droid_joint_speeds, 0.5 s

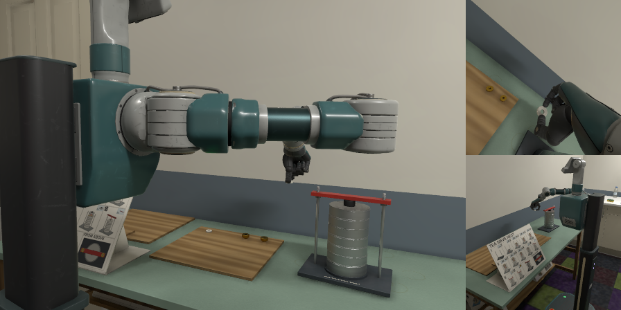R joints 90 59 -89 109 65 -63 45, 576 -176 233, 1 1 -100, 98 20 2, 9, tips 17 30 107, 18 62 108, 6 45 62, -10 43 56, -22 42 51. Torso joints 716. Base. Camera -368 -553 416, 84 53 -10, 53 -85 2

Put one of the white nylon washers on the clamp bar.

[0.04, 0.45, 0.09, -0.12, 0.30, 0.04, -0.51, 1.00, 0.000, 0.000, 0.000, 0.000, 0.000, 0.000, 0.000, 0.000, 0.000, 0.000, 0.000, 0.000, 0.000, 0.000, 0.000, 0.004, 0.000, 0.000, 0.000]
